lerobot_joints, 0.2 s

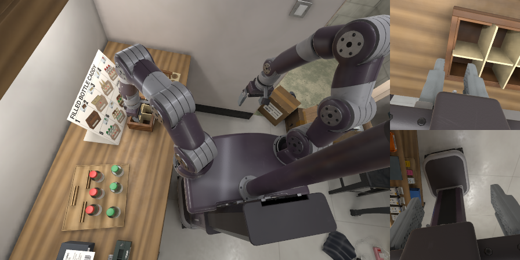R joints -13 7 19 128 0 26 13, 326 -127 333, 0 0 -100, 0 -100 0, 94. L joints 34 43 34 84 0 18 41, 387 409 147, 1 0 -100, 97 -25 0, 29. Torso joints 878. Base. Camera -103 275 1019, 40 -16 -90, -13 -98 12
{"right_j1.pos": -13.1, "right_j2.pos": 7.4, "right_j3.pos": 19.2, "right_j4.pos": 127.5, "right_j5.pos": 0.0, "right_j6.pos": 26.0, "right_j7.pos": 13.2, "right_grip.pos": 100, "left_j1.pos": 34.1, "left_j2.pos": 43.5, "left_j3.pos": 34.1, "left_j4.pos": 83.8, "left_j5.pos": 0.3, "left_j6.pos": 18.2, "left_j7.pos": 41.4, "left_grip.pos": 31, "t1.pos": 878.4, "forward.pos": 0.0, "left.pos": 0.0, "turn_left.pos": 0.0}

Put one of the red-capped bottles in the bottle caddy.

{"right_j1.pos": -13.1, "right_j2.pos": 7.4, "right_j3.pos": 19.2, "right_j4.pos": 127.5, "right_j5.pos": -0.1, "right_j6.pos": 26.0, "right_j7.pos": 13.2, "right_grip.pos": 100, "left_j1.pos": 42.2, "left_j2.pos": 41.2, "left_j3.pos": 35.5, "left_j4.pos": 86.8, "left_j5.pos": -0.7, "left_j6.pos": 16.5, "left_j7.pos": 34.3, "left_grip.pos": 36, "t1.pos": 878.4, "forward.pos": 0.0, "left.pos": 0.0, "turn_left.pos": 0.0}
